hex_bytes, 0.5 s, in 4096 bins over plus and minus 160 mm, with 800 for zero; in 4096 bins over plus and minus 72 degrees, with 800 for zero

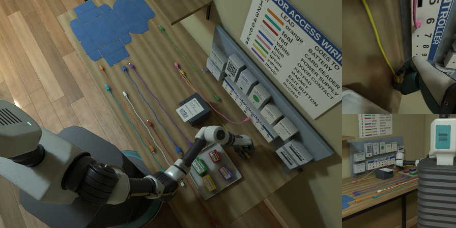R 297 1203 257, 38 70 -60, 85 0 53, 9, tips 15 30 125, 15 65 126, 7 43 74, -10 40 66, -21 39 60. Base. Camera 1216, -4 93 36, 100 5 0

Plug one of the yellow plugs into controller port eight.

800800800800800800FFF7F986980180579D803800800800800800800800800800800800800
